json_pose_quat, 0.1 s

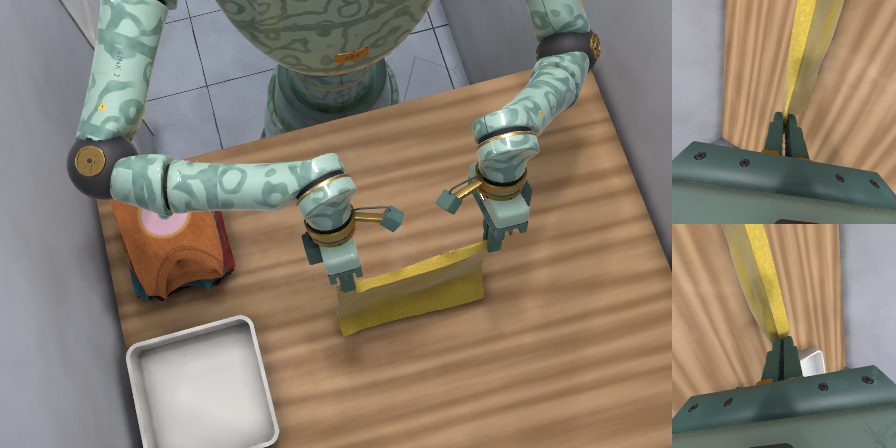R 522 -112 229, 46 4 -89, 89 -2 46, 3. L 520 119 226, 45 -5 -89, -89 0 -45, 6. Base. Camera 703 -166 1302, -24 6 -97, 26 96 -1
{"right": {"position": [0.522, -0.112, 0.229], "rotation": [0.151, 0.691, 0.683, 0.184], "gripper": 0.003}, "left": {"position": [0.520, 0.119, 0.226], "rotation": [0.147, -0.685, 0.690, -0.183], "gripper": 0.006}, "base": [0.000, 0.000, 0.000]}

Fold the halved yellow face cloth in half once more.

{"right": {"position": [0.499, -0.112, 0.215], "rotation": [0.151, 0.691, 0.682, 0.183], "gripper": 0.001}, "left": {"position": [0.497, 0.119, 0.211], "rotation": [0.146, -0.685, 0.691, -0.181], "gripper": 0.007}}
